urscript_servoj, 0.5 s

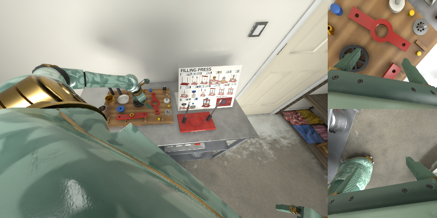R joints 24 65 -53 89 85 -73 41, 351 -449 844, 0 0 -100, 0 -100 0, 110. L joints 11 74 -41 99 80 -52 15, 377 449 894, 29 -10 -95, -35 -94 0, 102. Torso joints 454. Base. Head 40 55. Camera 88 46 1481, 44 37 -82, 64 -77 0
servoj([0.4200, 1.1301, -0.9297, 1.5451, 1.4762, -1.2771, 0.7239]) # right
rq_move(0) # right
servoj([0.1920, 1.2903, -0.7069, 1.7225, 1.3947, -0.9115, 0.2664]) # left
rq_move(19) # left
set_torso([0.454])
set_base([0.000, 0.000, 0.0000])
set_head([0.6952, 0.9540])

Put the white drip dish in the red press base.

servoj([0.1877, 1.3607, -0.7016, 1.5057, 1.6133, -0.9885, 0.3201]) # left
set_base([0.000, 0.000, -0.0001])
